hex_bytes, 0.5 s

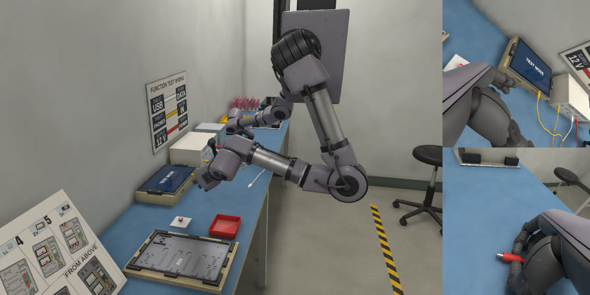R 114 642 1773, -19 95 23, 90 8 43, 0, tips 15 34 108, 22 56 110, 5 43 75, -11 40 66, -27 38 60. L -47 455 1012, 23 23 95, 82 -57 -6, 96, tips 15 12 123, 26 -105 124, 5 -106 125, -16 -106 122, -40 -102 103. Base. Camera 1440, -1 35 94, 100 3 0

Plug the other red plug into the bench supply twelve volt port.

800800800800800800FFA80D8327FF7FF7E07FB8007F87BB7FF8007B98008007D8800800800800800800000800800800800800800800800800800800800800800800800800800
